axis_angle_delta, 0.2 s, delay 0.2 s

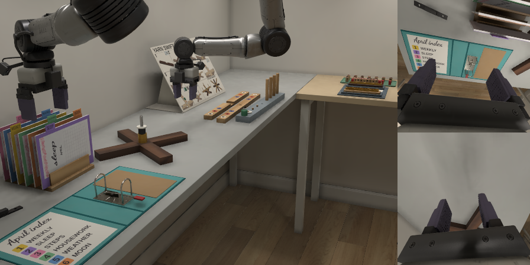R 303 -213 125, 0 0 -100, -100 0 0, 52. L 330 448 239, 0 0 -100, 0 -100 0, 94. Base. Camera -456 1215 518, 42 -85 -32, -90 -44 -2

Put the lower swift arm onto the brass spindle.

right position: -1.0 -10.4 -1.1
left position: 0.0 0.0 0.0; rotation: 0.94 -0.22 0.26 0.1
base: 0.0 0.0 0.0
